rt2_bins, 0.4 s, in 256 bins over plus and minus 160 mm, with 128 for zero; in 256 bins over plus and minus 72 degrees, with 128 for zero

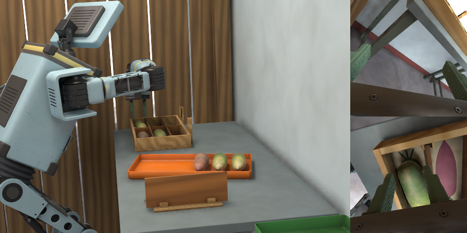R 478 63 82, -1 -3 -100, 92 -40 0, 42. L 199 264 -6, 77 -58 -27, -36 -75 56, 110. Base. Camera -596 -2115 585, 49 84 -21, 86 -51 -5

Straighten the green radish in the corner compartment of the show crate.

0 129 131 101 128 128 130 157 128 128 128 128 128 128 0 128 128 128
